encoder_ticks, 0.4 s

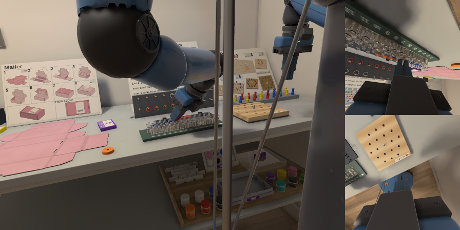R joints -5 -2 119 -1 -109 5, 434 -187 163, 14 0 -99, 0 -100 0, 2. L joints -30 -14 101 -42 -79 -97, 410 192 57, 46 49 -74, -73 68 0, 4. Torso joints 755. Base. Camera -223 172 250, 96 4 -28, 2 -100 -8
1989,2025,3398,2038,813,2101,2,1703,1889,3194,1573,1150,940,4,755,0,0,2048

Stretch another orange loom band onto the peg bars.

1989,2025,3398,2038,812,2101,6,1705,1886,3226,1579,1129,917,7,755,0,0,2048
